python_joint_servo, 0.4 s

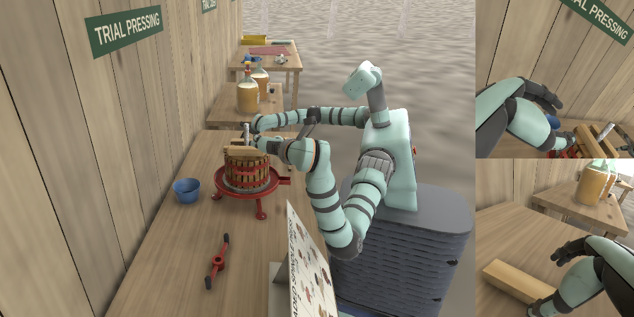R joints 92 39 -64 64 64 -100 159, 778 -196 73, 48 16 -87, 32 -95 0, 65, tips 12 0 105, 20 77 106, 6 78 106. L joints 22 75 69 100 143 -109 101, 416 453 431, 33 -89 -31, -94 -35 0, 34, tips 13 -15 105, 20 -62 105, 6 -63 105. Torso joints 99. Base. Camera 160 1216 816, 36 -80 -48, -91 -41 -2
right.servo_j([1.606, 0.684, -1.110, 1.124, 1.111, -1.747, 2.781])
right.gripper.move(0.065)
right.move_thumb(0.012, 0.000, 0.105)
right.move_index(0.020, 0.077, 0.106)
right.move_middle(0.006, 0.078, 0.106)
left.servo_j([0.390, 1.304, 1.207, 1.742, 2.502, -1.895, 1.757])
left.gripper.move(0.034)
left.move_thumb(0.013, -0.015, 0.105)
left.move_index(0.020, -0.062, 0.105)
left.move_middle(0.006, -0.063, 0.105)
torso.move(0.099)
base.move(0.000, 0.000, 0.000)

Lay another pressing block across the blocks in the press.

right.servo_j([1.585, 0.606, -1.134, 0.978, 1.029, -1.625, 2.733])
right.gripper.move(0.053)
right.move_thumb(0.013, 0.007, 0.105)
right.move_index(0.020, 0.072, 0.106)
right.move_middle(0.005, 0.069, 0.106)
left.move_index(0.020, -0.063, 0.106)
left.move_middle(0.006, -0.062, 0.105)
